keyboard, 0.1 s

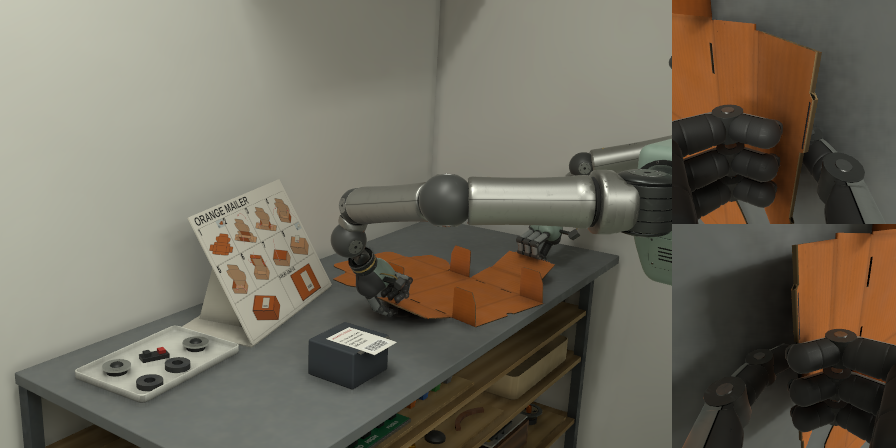R 533 693 2115, -46 80 -38, -62 -60 -51, 0, tips 0 0 145, 23 11 108, 0 11 108, -23 11 108. L 144 692 1784, 46 80 38, -62 59 -52, 0, tips 0 0 145, 23 -11 109, 0 -11 108, -23 -11 109. Base. Camera 721, 1 27 96, 100 -2 0

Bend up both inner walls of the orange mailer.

R> d5 r3 w4 i1 e1 l2 L> a6 r3 s5 k1 j1
